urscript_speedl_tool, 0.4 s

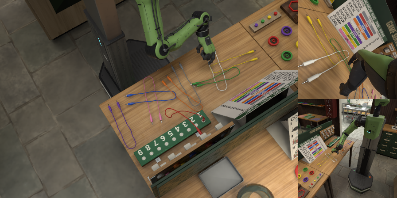R 194 1613 854, -25 95 -19, 62 0 -79, 45, tips 16 7 120, 15 91 125, 6 43 74, -10 40 66. Base. Camera 2512, -5 93 36, 100 6 0

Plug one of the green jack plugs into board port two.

speedl(in_tool([-0.139, 0.161, 0.128, -0.11, -0.44, 0.56]), a=5)
rq_move(206)
set_thumb([0.003, 0.040, -0.022])
set_index([0.004, -0.040, -0.035])
set_middle([0.000, 0.000, 0.000])
set_ring([0.000, 0.000, 0.000])
set_base([0.000, 0.000, 0.000])
